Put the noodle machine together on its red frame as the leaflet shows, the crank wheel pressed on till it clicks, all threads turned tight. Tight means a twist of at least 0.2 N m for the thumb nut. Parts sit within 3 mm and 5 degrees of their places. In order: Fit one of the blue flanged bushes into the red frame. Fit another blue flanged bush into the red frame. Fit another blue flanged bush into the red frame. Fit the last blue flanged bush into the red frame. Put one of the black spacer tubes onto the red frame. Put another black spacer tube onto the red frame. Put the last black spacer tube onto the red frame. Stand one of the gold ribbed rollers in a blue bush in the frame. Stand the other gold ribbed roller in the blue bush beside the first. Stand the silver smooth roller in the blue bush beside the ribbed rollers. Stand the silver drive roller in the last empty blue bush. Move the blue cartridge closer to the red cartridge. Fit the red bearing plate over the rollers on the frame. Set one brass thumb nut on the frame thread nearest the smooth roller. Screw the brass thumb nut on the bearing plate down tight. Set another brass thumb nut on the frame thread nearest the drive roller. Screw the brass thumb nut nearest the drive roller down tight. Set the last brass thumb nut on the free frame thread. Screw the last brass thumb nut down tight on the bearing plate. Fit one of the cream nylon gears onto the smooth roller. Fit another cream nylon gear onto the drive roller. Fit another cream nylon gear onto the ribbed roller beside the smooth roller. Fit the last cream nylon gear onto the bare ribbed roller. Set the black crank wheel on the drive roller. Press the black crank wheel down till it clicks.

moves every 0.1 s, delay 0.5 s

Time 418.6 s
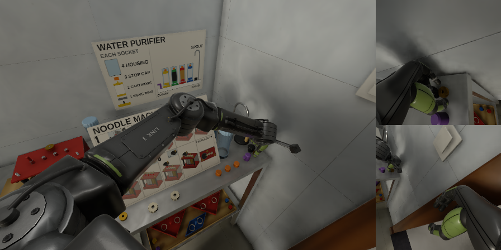C541 R611557277500600500540500592035t515522625i524572626m507571625r490540566l478539559e624534186 L577643367493600504445500416020t515478625i516429625m506456574r490460566l478461559e497564332 E534541

L496502499i499499500
L495499498
L496498498
hold
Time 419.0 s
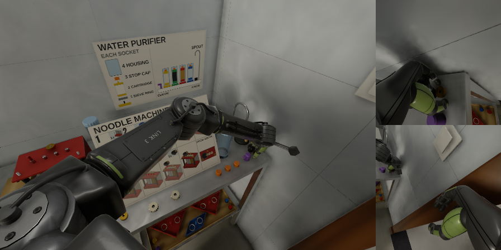C541 R611557278500600500540500592035t515522625i524572626m507571625r490540566l478539559e624534187 L578644368493600505445500416021t515479625i516429625m506456574r490460566l479461559e498565332 E534541

Lt500501501
hold
hold
hold
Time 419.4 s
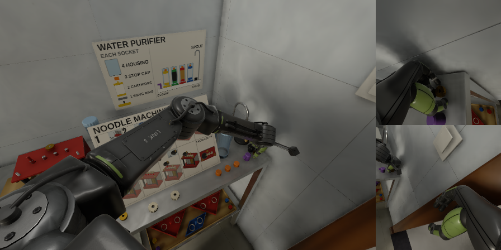C541 R611557278500600500540500592035t515522625i524572626m507571625r490540566l478539559e624534187 L577644367493600505445500416020t515477624i515428625m506456574r490460566l479461559e497565332 E534541

L499498500
L499498501
hold
hold
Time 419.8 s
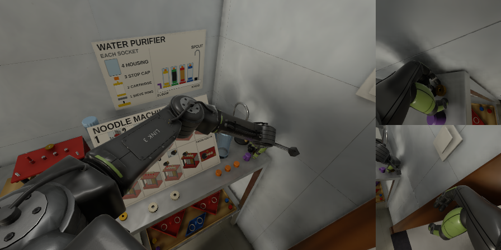C541 R611557277500600500540500592035t515522625i524572626m507571625r490540566l478539559e624534186 L577644367493600505445500416021t515478625i515428625m506456574r490460566l478461559e497565332 E534541

hold
Lt500494500i501511500
hold
Lt500494500i501506500
Lt500497500i500502500
Lt501493498i501507498r500500499
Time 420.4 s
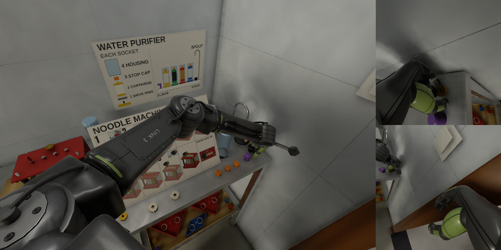C541 R611557277500600500540500592035t515522625i524572626m507571625r490540566l478539559e624534186 L577644367493600505445500416021t515478625i515428625m506456574r490460566l479461559e497565332 E534541

Lt501487496i502514495m500500497r500500497l501500497
Lt502483494i503519493
Lt501483495i502517494m500500497r500500497
Lm500500497r500500497l501500498
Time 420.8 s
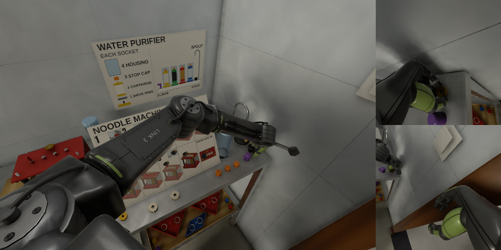C541 R611557277500600500540500592035t515522625i524572626m507571625r490540566l478539559e624534186 L577644367493600505445500416012t515473625i516436626m506456574r490460566l479461559e497565332 E534541

Lm500500497l501500498
Lt502483495m500500497r500500497l500500498
Lm500500497l500500498
Lm500500497r500499497l500500498
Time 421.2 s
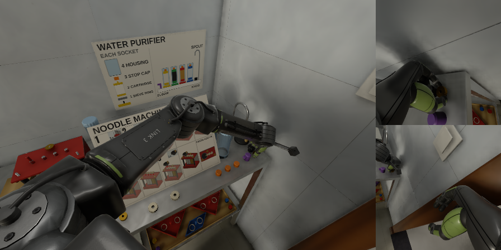C541 R611557277500600500540500592035t515522625i524572626m507571625r490540566l478539559e624534186 L577644367493600505445500416010t515472624i516438625m506456571r490460563l479461557e497565332 E534541

L498490499
L498476499m500500497r500499498l500499498
L499464500
L499459499e496475504
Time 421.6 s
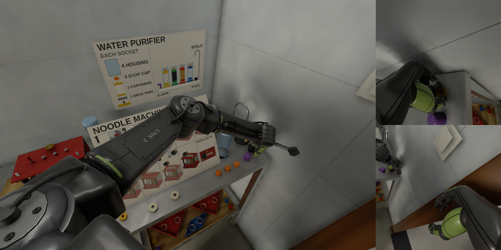C541 R611557277500600500540500592035t515522625i524572626m507571625r490540566l478539559e624534186 L577644367493600505445500416010t515472624i515438625m506456568r490460560l479461554e497565332 E534541

L498458499m500499499r499499499l500499499e495475503
L498458499e495477502
L499458500e495479501
L499458500t503483495r500498499l500499500e496480500
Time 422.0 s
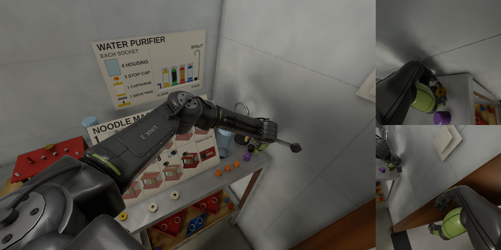C541 R611557277500600500540500592035t515522625i524572626m507571625r490540566l478539559e624534186 L577638367493600505445500416010t515472624i515438625m507456564r490459557l479460552e496562333 E534541

L498458500e498480499
L498459499e498480498
L498458499e499480497
L499458499e499481496
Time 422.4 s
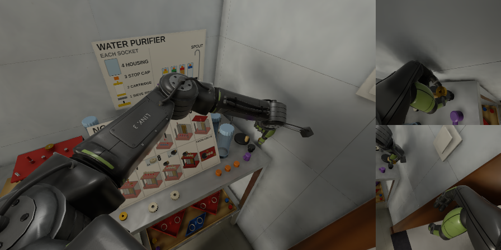C541 R611557277500600500540500592035t515522625i524572626m507571625r490540566l478539559e624534187 L577620367493600505446501416010t515472624i515438625m507455563r490458556l478459551e493551335 E534541

L496456499e498480496
L492451498e494478497
L482451496e484476499
L469456493e472476503
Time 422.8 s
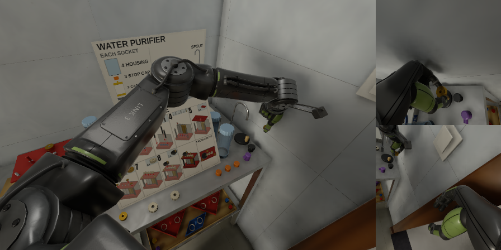C541 R611557277500600500540500592035t515522625i524572626m507571625r490540566l478539559e624534186 L577603367493600505446500416010t516472624i515438625m507455563r490457556l478458551e491542334 E534541

L457465490e461478505
L449475488
L446483488
L445486487
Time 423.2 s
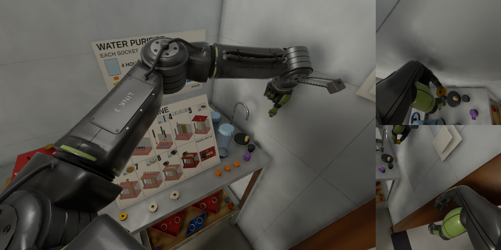C541 R611557277500600500540500592035t515522625i524572626m507571625r490540566l478539559e624534186 L575583367493600505446500416010t516472624i515438625m507455563r490457556l478458551e489533333 E534541

L445487487
L445488487
L444488487499499501500e449499493
L444487487
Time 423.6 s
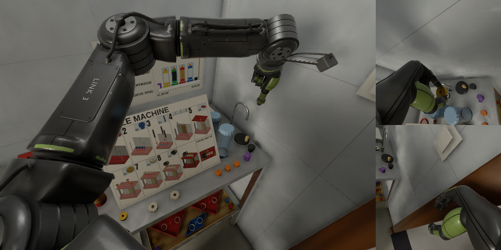C541 R611557277500600500540500592035t515522625i524572626m507571625r490540566l478539559e624534187 L557570362493600505446501416010t516472624i515438625m507455563r490457556l478458551e472523335 E534541

L444487487
L444488487
L451495489
L463509492
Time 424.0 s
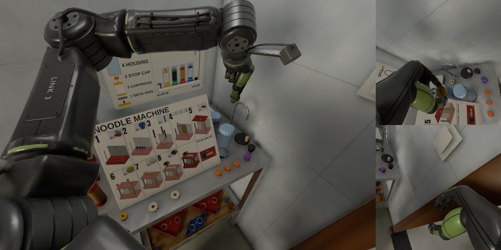C541 R611557277500600500540500592035t515522625i524572626m507571625r490540566l478539559e624534186 L534565357493600505446501416010t516472624i515438625m507455563r490457556l478458551e450522335 E534541

L478515495500499501500
L491509497
hold
hold
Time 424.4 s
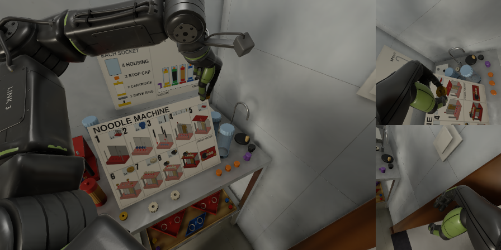C541 R611557277500600500540500592035t515522625i524572626m507571625r490540566l478539559e625534187 L511559351493600505446500416010t516472624i515438625m507455563r490457556l478458551e428524331 E534541

hold
hold
B500500501
B499501507
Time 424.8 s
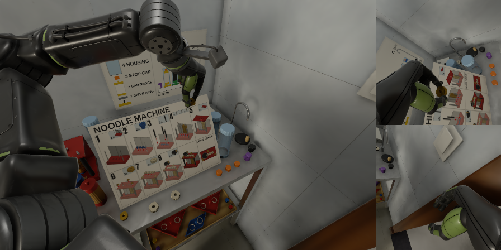C541 R611557278500600500540500592035t515522625i524572626m507571625r490540566l478539559e625534187 L503564349492600505447500415010t516472624i515438625m507455563r490457556l478458551e419530328 E534541

B497503519
B496505532
B494507545
B492508555
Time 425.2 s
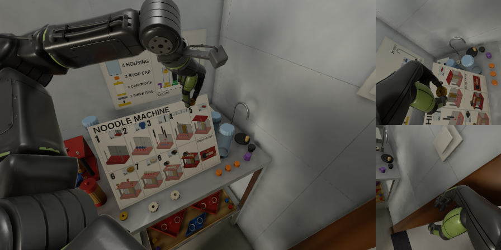C541 R611557277500600500540500592035t515522625i524572626m507571625r490540566l478539559e625534187 L503564349492600505447500415010t516472624i515438625m507455563r490457556l478458551e418530328 E534541

B491509564
B490510571
B490511575
B490511576
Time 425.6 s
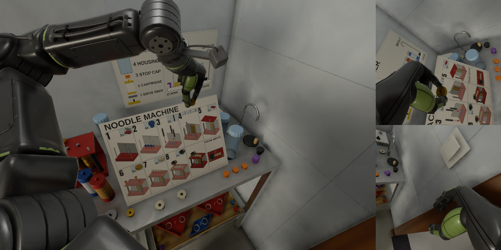C541 R611557277500600500540500592035t515522625i524572626m507571625r490540566l478539559e624534185 L503563349492600505447500415010t516472624i515438625m507455563r490457556l478458551e420530329 E534541

B490511575
Lt501483495 B490511572
B491510566
B492508559
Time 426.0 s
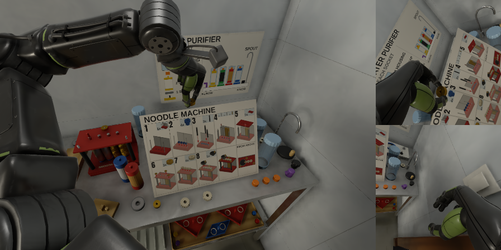C541 R611557277500600500540500592035t515522625i524572626m507571625r490540566l478539559e624534183 L503564349492600505447500415010t516472624i515438625m507455563r490457556l478458551e422530330 E534541

B493507548
B495505536
B497504524
B499501511
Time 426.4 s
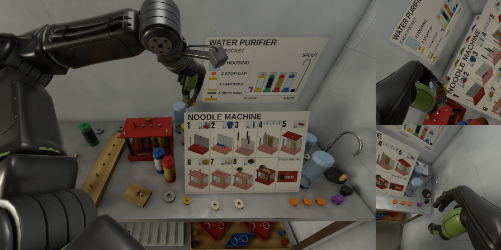C541 R611557277500600500540500592035t515522625i524572626m507571625r490540566l478539559e624534183 L503564349492600505447500415010t515472624i515438625m507455563r490457556l478458551e422530330 E534541

B500500507
L501499499 B500499514
B500499528
B500499541
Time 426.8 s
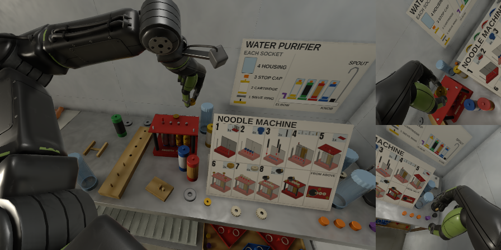C541 R611556278500600500540500592035t515522625i524572626m507571625r490540566l478539559e625534186 L504564349493600505447500415010t515472624i515438625m507455563r490457556l478458551e420530329 E534541

B500498552
B501498561
B501498568
B501497573
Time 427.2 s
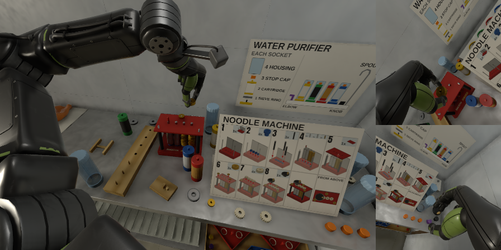C541 R611557278500600500540500592035t515522625i524572626m507571625r490540566l478539559e624534186 L503564349492600505447500415010t515472624i515438625m507455563r490457556l478458551e419530329 E534541

B500497576
B501497577
B501497577
B501497573
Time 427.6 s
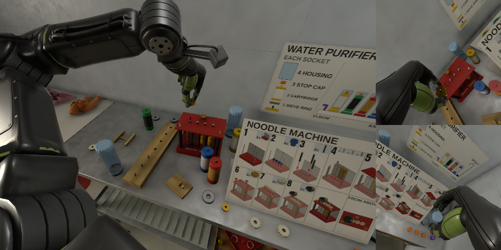C541 R611556277500600500540500592035t515522625i524572626m507571625r490540566l478539559e624534184 L503564349492600505447500415010t515472624i515438625m507455563r490457556l478458551e421530330 E534541

B500498569
B500498562
B500498553
B501498543
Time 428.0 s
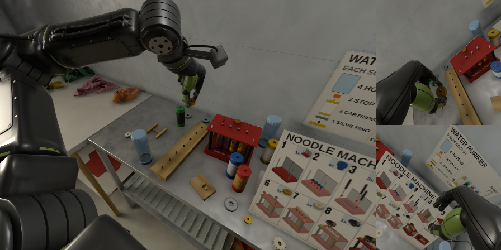C541 R611557277500600500540500592035t515522625i524572626m507571625r490540566l478539559e623534183 L503564349492600505447500415010t515472624i515438625m507455563r490457556l478458551e421530330 E534541

B501499531
B500499520
hold
hold
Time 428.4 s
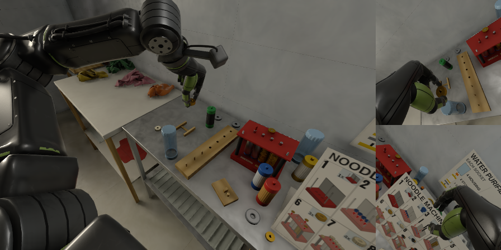C541 R611557277500600500540500592035t515522625i524572626m507571625r490540566l478539559e624534184 L503564349492600505447500415010t515472624i515438625m507455563r490457556l478458551e420530329 E534541

hold
hold
hold
E498500
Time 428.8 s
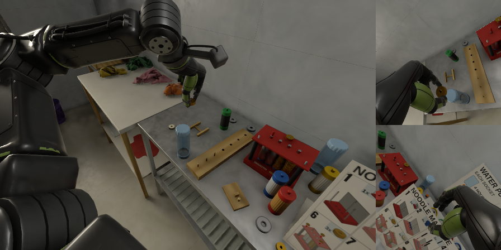C541 R611557277500600500540500592035t515522625i524572626m507571625r490540566l478539559e624534186 L503564349492600505447500415010t515472624i515438625m507455563r490457556l478458551e419530328 E534541

E479501
E449503
E417505
E398507
E398507
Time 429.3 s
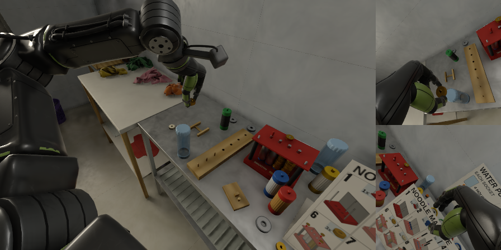C541 R611557278500600500540500592035t515522625i524572626m507571625r490540566l478539559e625534187 L503564349492600505447500415010t515472624i515438625m507455563r490457556l478458551e418530328 E534541

E419505
hold
hold
Lt503482495i503516495
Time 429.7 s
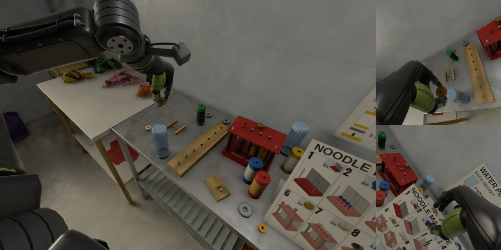C542 R598556301500600500518500598035t515522625i524572626m507571625r490540566l478539559e631534215 L477563347491600503467500405010t515472624i515438625m507455563r490457556l478458551e399530307 E521542

hold
hold
hold
hold
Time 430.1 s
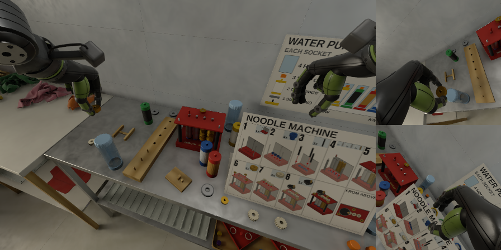C543 R570556328500600500486500599035t515522625i524572626m507571625r490540566l478539559e629533258 L440563333491600500500500400010t515472624i515438625m507455563r490457556l478458551e379529270 E502543

L502482500
L507467504
L520469513
L532482522
L538500528500501500500e530483531
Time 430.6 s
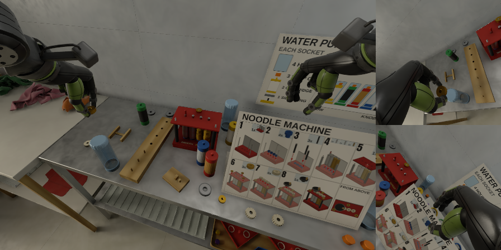C543 R569556329500600500484500599035t515522625i524572626m507571625r490540566l478539559e628533260 L439563332491600500501500400010t516471624i516438625m507455563r490457556l478458551e379529268 E501543

L539514529e530490530
L538521529e531495531
L537522528
L537521528
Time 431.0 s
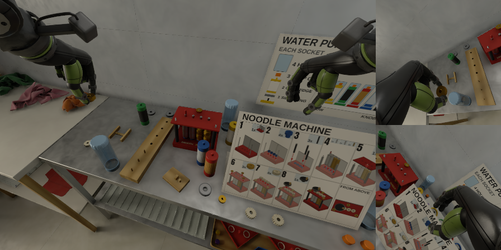C543 R569556329500600500484500599035t515522625i524572626m507571625r490540566l478539559e629533260 L443553335491600500501500400010t516471624i516438625m507455563r490457556l478458551e383524272 E501543

L537523528
L538523528
L537524528
L534529526e536512522
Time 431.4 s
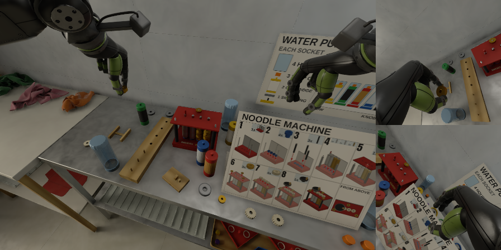C543 R568556329500600500484500599035t515522625i524572626m507571625r490540566l478539559e628533260 L459558348490600499500499400010t516471624i516438625m507455563r490457556l478458551e396519286 E501543

L529535522501501499500e532515519
L521541516e524520516
L513545511e515524513
L506542506e509522510
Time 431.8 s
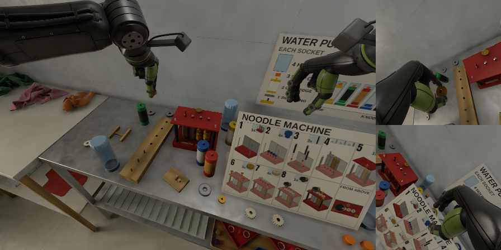C543 R568556329500600500484500599035t515522625i524572626m507571625r490540566l478539559e628533260 L475568360490600499500499400010t516471624i516438625m507455563r490457556l478458551e412521299 E501543

L502534502e506517507
L499518499
L499505498
hold
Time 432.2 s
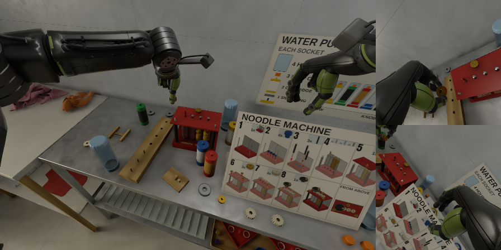C543 R568556329500600500484500599035t515522625i524572626m507571625r490540566l478539559e628533259 L488582370491600500499500400010t516471624i516438625m507455563r490457556l478458551e425527307 E501543

hold
L494503499
L489507499t503484495
L491505499
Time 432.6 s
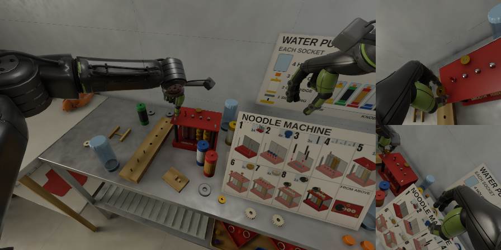C543 R568556329500600500484500599035t515522625i524572626m507571625r490540566l478539559e628533259 L490597372491600500499500400010t516471624i516438625m507455563r490457556l478458551e428534310 E501543

L496501499
hold
hold
hold
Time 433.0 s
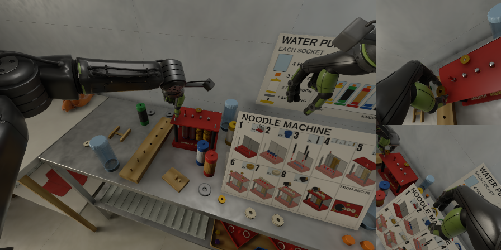C543 R568556329500600500484500599035t515522625i524572626m507571625r490540566l478539559e628533259 L490598372491600500499500400010t516471624i516438625m507455563r490457556l478458551e427534310 E501543

hold
L498500499
L498502499
L499504499
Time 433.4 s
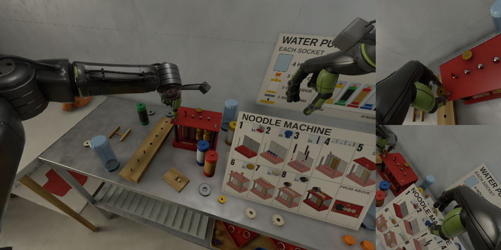C543 R568556329500600500484500599035t515522625i524572626m507571625r490540566l478539559e628533259 L488600372491600500499500400010t517471624i516438625m507455563r490457556l478458551e426535309 E501543

L499504499
L499503499
L499502499
L499501499
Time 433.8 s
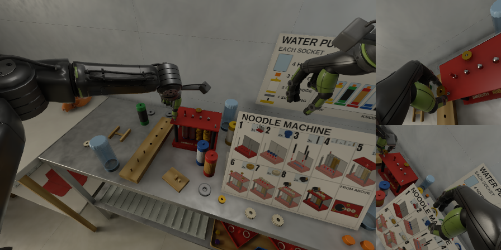C543 R568556329500600500484500599035t515522625i524572626m507571625r490540566l478539559e628533259 L488600372491600500499500400010t517471624i516438625m507455563r490457556l478458551e425535309 E501543

hold
hold
hold
hold
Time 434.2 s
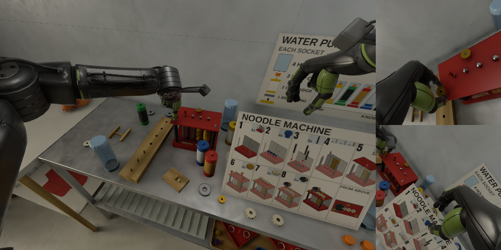C543 R568556329500600500484500599035t515522625i524572626m507571625r490540566l478539559e628533259 L488602372491600500499500400010t517471624i516438625m507455563r490457556l478458551e425537310 E501543

L499500499
hold
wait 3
L499500499
L499502499
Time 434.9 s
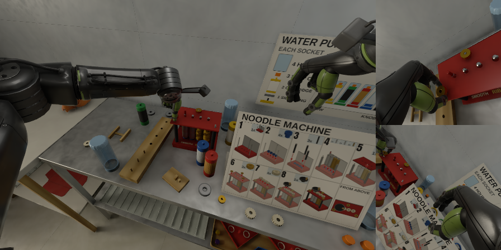C543 R568556329500600500484500599035t515522625i524572626m507571625r490540566l478539559e628533260 L488602372491600500499500400010t517471624i516438625m507455563r490457556l478458551e426537310 E501543

L499504499
L499504500
L499502500t501483495
L499501499
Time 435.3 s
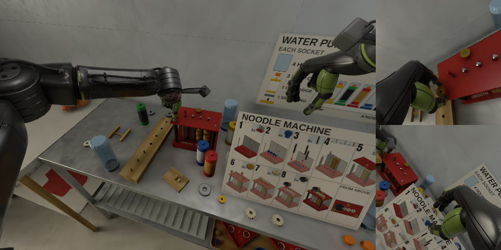C543 R568556329500600500484500599035t515522625i524572626m507571625r490540566l478539559e628533259 L488603372491600500499500400010t517472624i516438625m507455563r490457556l478458551e426537310 E501543

L499502499
hold
hold
Lt501487497i501512496
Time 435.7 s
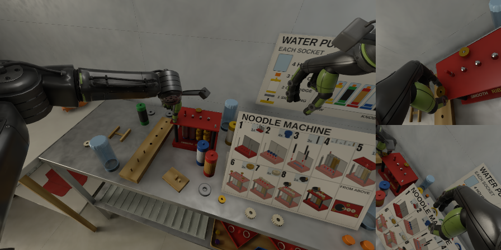C543 R568556329500600500484500599035t515522625i524572626m507571625r490540566l478539559e628533260 L488604372491600500499500400011t516472624i516439625m507455563r490457556l478458551e426538310 E501543

Lt500496499i500504499
Lt500501500i500499500
Lt500503500i500497500
Lt500504500i500495500
L499500499t500506500i500491500m500502503r500502504l501502503
Lt500503500i500493500m500501506l500501503
Lt499500500m500500506r500502507l501502505
Li499499500m500500506r500500504l500501503
Lm500500505r500500504
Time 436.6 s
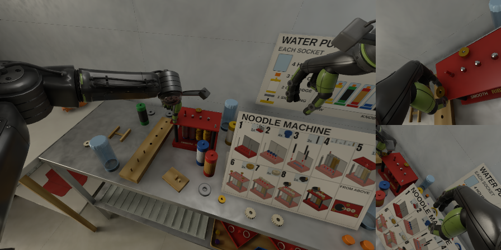C543 R568556329500600500484500599035t515522625i524572626m507571625r490540566l478539559e628533260 L488605372491600500499500400014t516475624i516437625m507455563r490457556l478458551e426538310 E501543

L499496499m500500504l500500502
L499484499r500500502
L499472496r500500502
L500466485l501500502e496481494
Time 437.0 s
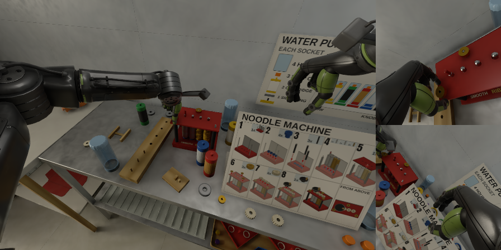C543 R568556329500600500484500599035t515522625i524572626m507571625r490540566l478539559e628533259 L488605372491600500499500400021t516479624i516429625m507456568r490459560l478460554e426538310 E501543

L501469471r500501501e492478491
L503479458e491481491
L503491451e492488493
L503502456e494494496
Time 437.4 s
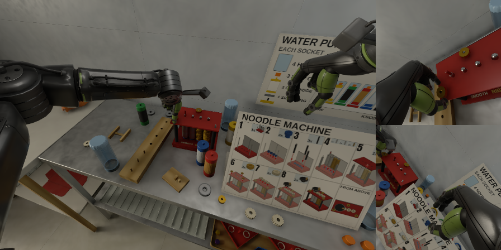C543 R568556329500600500484500599035t515522625i524572626m507571625r490540566l478539559e628533259 L488603372491600500499500400021t515478624i515428625m507456573r490459564l478461558e426537310 E501543

L501507468e498497498
L500506482
hold
hold
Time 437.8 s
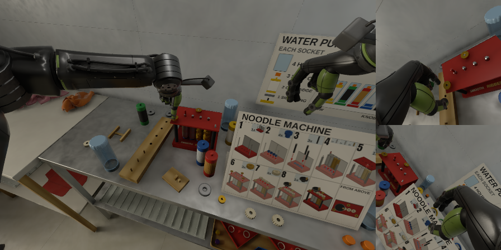C543 R568556329500600500484500599035t515522625i524572626m507571625r490540566l478539559e628533259 L489591361491600501499501400021t515478624i515428625m507456574r490460566l479461559e422529306 E501543

hold
hold
Lt500504501i501495501m499500505
Lt500514502i502485502m499498521
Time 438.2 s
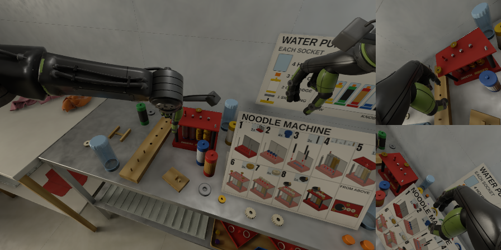C543 R568556329500600500484500599035t515522625i524572626m507571625r490540566l478539559e628533260 L490592348491600501499501400021t515478624i515428625m507456574r490460566l479461559e420527305 E501543

Lt500525500i505474500m498478542
Lt500528498i506476499m499446544
Lt500521497i506482497m500447527
Li504491498m502461508
Lm502483500
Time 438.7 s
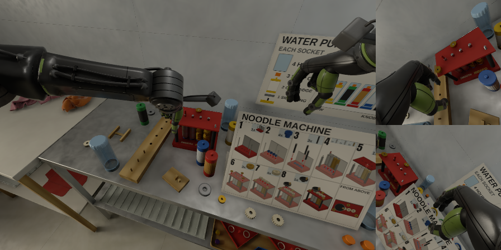C543 R568556329500600500484500599035t515522625i524572626m507571625r490540566l478539559e628533260 L490592347491600500499500400022t515479625i515427626m506456575r490460566l479461559e420527305 E501543

hold
L499498499500499500500t500495501i500508501m500506499
L499493499500492500500t500489501i500512501m500511499
L499488501501485499500t500485501i500513500m500512500
